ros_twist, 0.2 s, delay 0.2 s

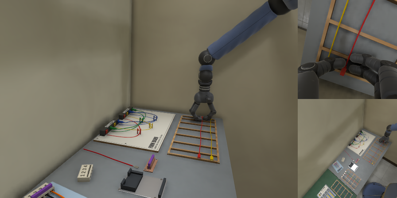R 321 -837 9, -4 0 -100, 99 13 -4, 8, tips 0 -15 159, 15 15 159, -15 15 160. Base. Camera 538 330 446, 9 -96 -27, -99 -10 4

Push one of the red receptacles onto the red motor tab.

twist: {linear: {x: 0.000, y: 0.000, z: 0.000}, angular: {x: 0.00, y: 0.00, z: 0.00}}
gripper: {position: 0.000}
thumb: {thumb_x: 0.000, thumb_y: 0.010, thumb_z: 0.000}
index: {index_x: 0.000, index_y: -0.016, index_z: -0.001}
middle: {middle_x: 0.000, middle_y: -0.013, middle_z: 0.000}
cmd_vel: {linear: {x: 0.000, y: 0.000}, angular: {z: 0.00}}
